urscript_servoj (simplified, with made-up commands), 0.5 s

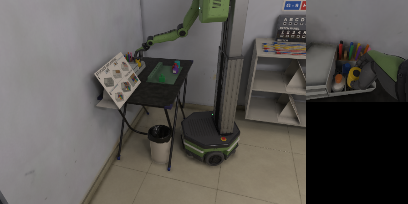R joints 21 16 56 -40 52, 610 -343 803, 23 21 -95, 68 -73 0, 40, tips 15 18 124, 24 73 125, 6 74 125, -10 42 56. Torso joints 818. Base. Camera 497 1716 1628, 0 -85 -53, -100 4 -6
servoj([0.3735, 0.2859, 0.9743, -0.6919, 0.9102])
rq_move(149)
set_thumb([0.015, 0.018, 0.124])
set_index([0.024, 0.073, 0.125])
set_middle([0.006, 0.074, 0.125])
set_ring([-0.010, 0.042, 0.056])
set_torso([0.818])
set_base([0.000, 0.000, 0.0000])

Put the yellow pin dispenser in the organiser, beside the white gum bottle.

servoj([0.3905, 0.2790, 0.9091, -0.6471, 0.8914])
rq_move(188)
set_thumb([0.016, 0.040, 0.119])
set_index([0.023, 0.061, 0.123])
set_middle([0.006, 0.062, 0.122])
set_ring([-0.010, 0.043, 0.056])
set_base([0.000, 0.000, -0.0001])
